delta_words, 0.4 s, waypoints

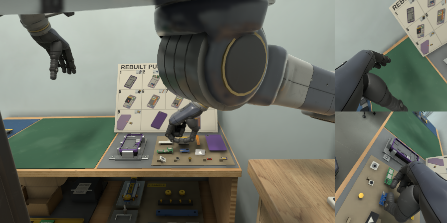R 35 327 659, 0 100 0, -99 0 13, 2, tips 17 35 107, 18 59 108, 6 43 75, -10 40 66, -21 39 59. L -328 91 699, 0 100 0, -5 0 -100, 96, tips 15 12 123, 21 -106 124, 4 -106 125, -13 -107 122, -28 -104 102. Base. Camera 362, -1 31 95, 100 3 0

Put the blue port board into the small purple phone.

R down 21 away 1 tipaway 0 open 1t500500500i500500500m500500500r500500499l500500500 B500500500
